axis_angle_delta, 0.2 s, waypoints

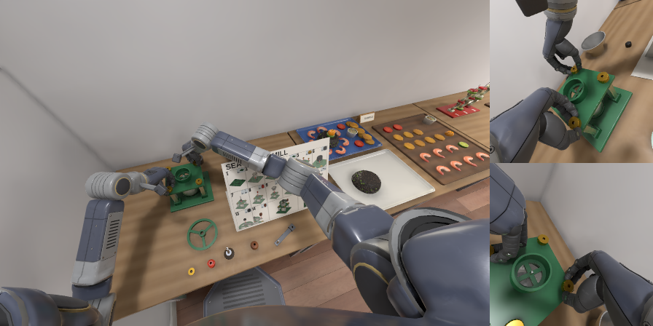R 577 126 138, 0 0 -100, 78 63 0, 18, tips 14 29 124, 24 62 125, 7 62 125, -10 40 62, -21 40 56. L 462 226 138, 0 0 -100, -95 32 0, 18, tips 16 -29 124, 24 -62 125, 6 -62 125, -10 -40 61, -21 -40 55. Base. Camera 108 -12 691, 61 -10 -79, -17 -99 0

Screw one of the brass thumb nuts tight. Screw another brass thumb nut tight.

right position: 0.0 0.1 0.0; rotation: 0.00 0.00 -1.00 43.7; gripper: 0.3; thumb: 0.4 1.5 -0.4; index: -0.1 -0.8 -0.2; middle: -0.1 -0.8 -0.3; ring: 0.0 0.0 -0.3; little: 0.0 0.1 -0.3
left position: 0.0 0.0 0.0; rotation: -0.01 0.00 -1.00 43.4; gripper: 0.2; thumb: -0.1 -1.6 -0.5; index: -0.1 0.7 -0.2; middle: 0.0 0.7 -0.3; ring: 0.0 -0.1 -0.5; little: 0.0 0.0 -0.3
base: 0.0 0.0 0.0
